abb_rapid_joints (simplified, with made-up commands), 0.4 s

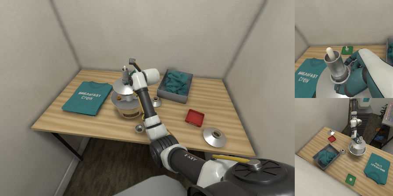R joints 33 -3 90 6 -65 53, 667 -161 283, 43 61 -67, 82 -58 0, 33, tips 15 14 124, 15 78 125, 6 45 63, -10 43 56, -22 41 51. Torso joints 446. Base. Head -23 46. Camera 68 -35 750, 64 -27 -72, -39 -92 0
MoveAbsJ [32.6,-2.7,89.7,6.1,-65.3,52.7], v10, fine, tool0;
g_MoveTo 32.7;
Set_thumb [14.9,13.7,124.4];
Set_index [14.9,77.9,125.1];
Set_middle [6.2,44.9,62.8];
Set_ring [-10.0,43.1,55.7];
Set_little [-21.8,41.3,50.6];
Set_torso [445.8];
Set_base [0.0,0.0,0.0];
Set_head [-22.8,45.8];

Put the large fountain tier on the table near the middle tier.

MoveAbsJ [42.6,-2.8,94.5,5.1,-79.9,54.9], v300, fine, tool0;
g_MoveTo 17.6;
Set_thumb [17.4,36.8,120.4];
Set_index [17.3,56.2,120.4];
Set_middle [6.2,44.4,63.3];
Set_ring [-10.1,43.5,55.5];
Set_little [-21.2,40.8,50.9];
